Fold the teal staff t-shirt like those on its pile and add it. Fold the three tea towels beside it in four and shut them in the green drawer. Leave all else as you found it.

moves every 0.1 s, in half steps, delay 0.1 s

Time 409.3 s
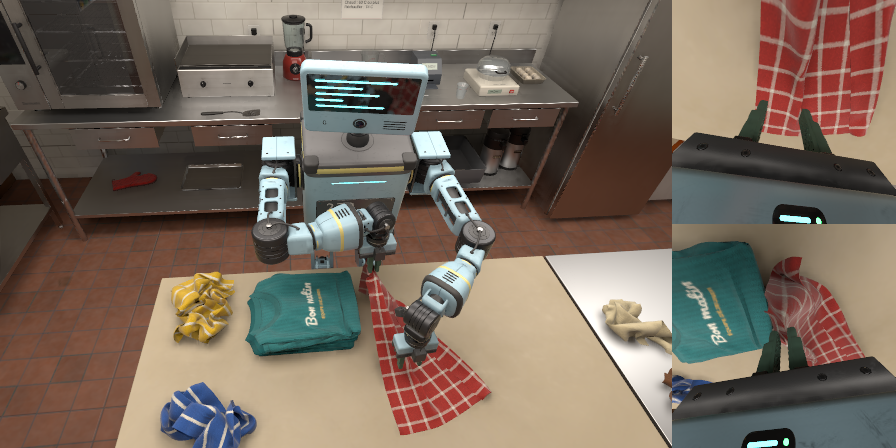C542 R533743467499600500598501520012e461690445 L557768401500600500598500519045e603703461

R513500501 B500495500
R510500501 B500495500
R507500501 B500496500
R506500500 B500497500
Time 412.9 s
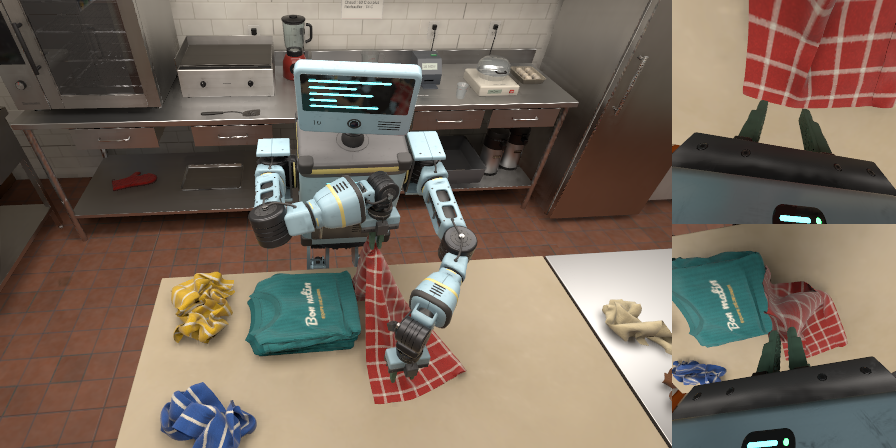C542 R533718468500600500598500520012e461677446 L553776395500600500598500519045e592707460

hold
hold
hold
hold
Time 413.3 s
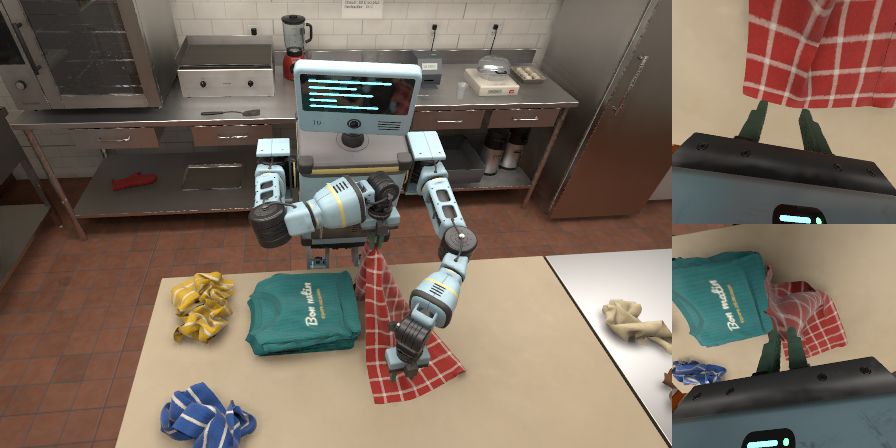C542 R533718468500600500598500520012e461677446 L553776395500600500598500519045e592707460

hold
hold
hold
hold
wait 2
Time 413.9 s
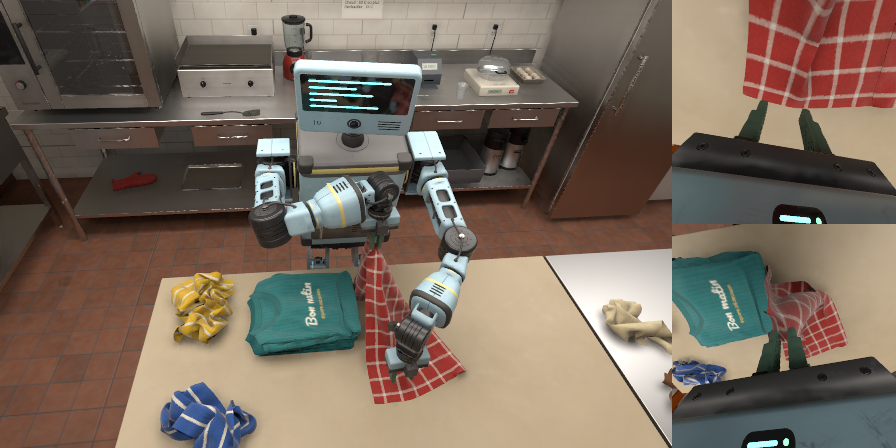C542 R533718468500600500598500520012e461677446 L553776395500600500598500519045e592707460

hold
hold
R500494500 L493506502
R500488500 L483512506
R500482500e496478504 L475516509500502500500
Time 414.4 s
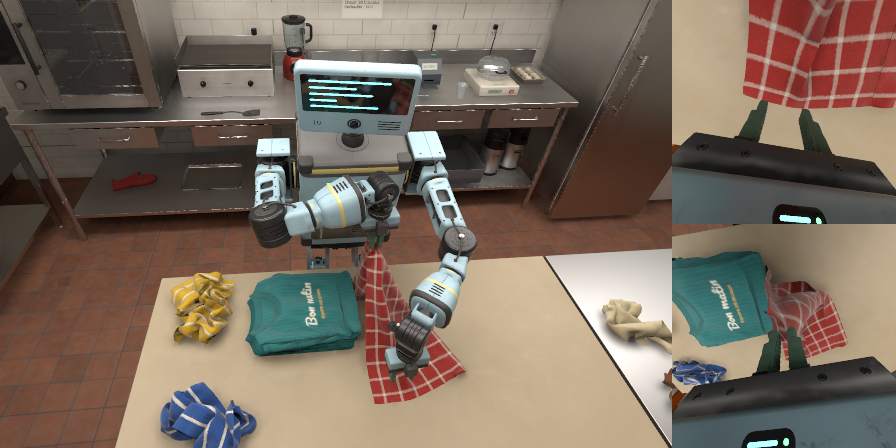C542 R533717468500600500598500520012e461677446 L553777395500600500598500519045e591708460

R500476500e496468507 L468520511499504501500
R499474501e493466507 L465522511497504500500
R501476501501502499500e496470507 L464524512500504500500
R500480500 L472518509500504500500
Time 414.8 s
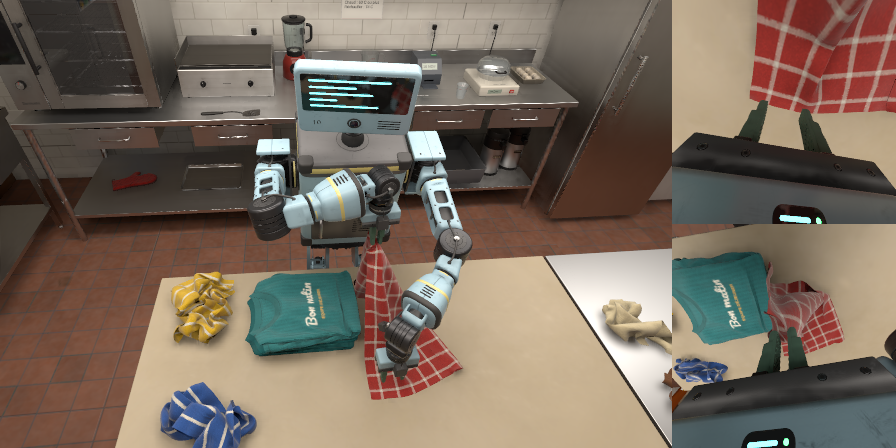C542 R533712468500600500598500520012e461671448 L546781397500600499599500517045e588710460

R500484500500500500500 L480512506
L490506504500502500500
hold
hold
